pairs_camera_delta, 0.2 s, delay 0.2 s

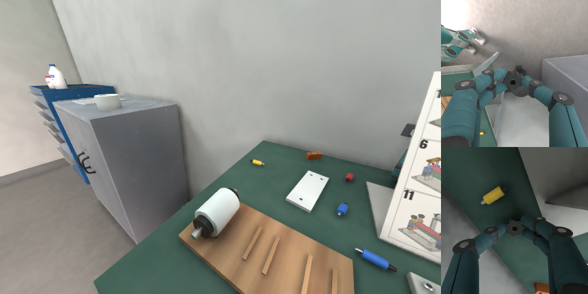R 488 77 396, -1 90 45, -86 23 -46, 23, tips 0 -22 146, 12 18 147, -12 19 147. L -384 -42 186, 0 90 43, -71 -31 64, 20, tips 0 19 145, 12 -19 147, -12 -18 146. Base. Head 0 26. Camera 267, 0 -90 -44

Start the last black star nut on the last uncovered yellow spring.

R: position x=+0 y=-16 z=-8 grip=-18 thumb thumb_x=+0 thumb_y=+22 thumb_z=-9 index index_x=+0 index_y=-16 index_z=-6 middle middle_x=+0 middle_y=-16 middle_z=-6 | L: position x=+0 y=+0 z=+0 grip=-16 thumb thumb_x=+0 thumb_y=-15 thumb_z=-5 index index_x=+0 index_y=+13 index_z=-4 middle middle_x=+0 middle_y=+9 middle_z=-3 | base forward=+0 left=+0 turn_left=+0.0 | head pan=-0.1 tilt=+0.0
